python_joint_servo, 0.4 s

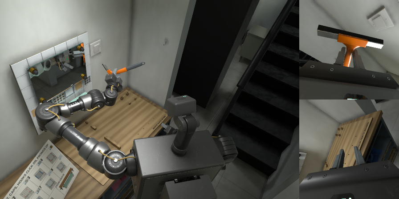R joints 15 26 -67 135 68 -58 -152, 477 -134 134, 88 24 -42, -8 -79 -61, 30. L joints 103 50 -98 125 -6 -57 -138, 643 181 490, 96 -29 3, 13 49 86, 24. Torso joints 767. Base. Camera -393 324 1315, 67 -24 -70, -23 -97 12
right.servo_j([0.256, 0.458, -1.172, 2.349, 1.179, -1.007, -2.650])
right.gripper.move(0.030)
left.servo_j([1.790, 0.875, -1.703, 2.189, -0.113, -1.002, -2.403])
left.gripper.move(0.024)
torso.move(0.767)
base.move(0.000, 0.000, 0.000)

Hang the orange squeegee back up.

right.servo_j([0.258, 0.465, -1.179, 2.344, 1.171, -1.002, -2.632])
left.servo_j([1.687, 0.733, -1.683, 2.048, 0.030, -0.872, -2.258])
left.gripper.move(0.012)
torso.move(0.769)
